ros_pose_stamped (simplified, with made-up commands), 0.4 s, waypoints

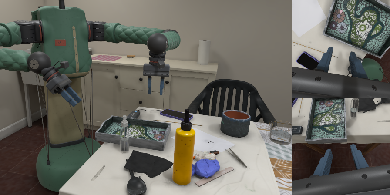R 860 -125 162, 41 55 -73, 83 -55 6, 44. L 937 206 185, 5 -3 -100, -53 -85 0, 39. Camera 1851 -341 514, -83 46 -32, 47 88 3
right_pose: {position: {x: 0.8599, y: -0.1250, z: 0.1625}, orientation: {x: -0.813, y: -0.451, z: -0.337, w: 0.150}}
right_gripper: {position: 0.0438}
left_pose: {position: {x: 0.9371, y: 0.2065, z: 0.1855}, orientation: {x: 0.961, y: -0.276, z: 0.028, w: 0.009}}
left_gripper: {position: 0.0390}

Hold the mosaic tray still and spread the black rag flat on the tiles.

right_pose: {position: {x: 0.9205, y: -0.0735, z: 0.0997}, orientation: {x: -0.810, y: -0.363, z: -0.421, w: 0.188}}
right_gripper: {position: 0.0358}
left_pose: {position: {x: 0.9665, y: 0.1731, z: 0.1715}, orientation: {x: 0.945, y: -0.325, z: 0.034, w: 0.010}}
left_gripper: {position: 0.0310}
